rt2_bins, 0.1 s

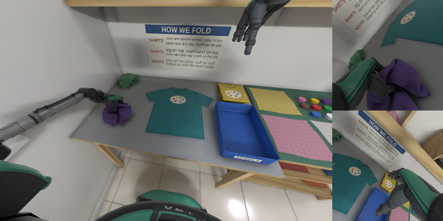R 537 -161 436, 0 0 -100, 100 0 0, 96, tips 15 -12 123, 21 106 124, 4 106 125, -13 107 122, -28 104 102. L 549 378 41, 0 0 -100, -92 39 0, 14, tips 16 -20 125, 22 -48 125, 7 -50 127, -13 -48 122, -28 -49 109. Base. Head 9 43. Camera 119 13 555, 66 11 -74, 15 -99 -1

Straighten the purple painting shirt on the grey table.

0 128 128 128 128 128 128 0 128 128 128 128 128 128 128 128 128 128 128 128 128 128 128 136 133 131 128 128 133 255 128 128 128 128 128 128 128 128 128 128 128 128 128 128 128 128 128 128 128 128
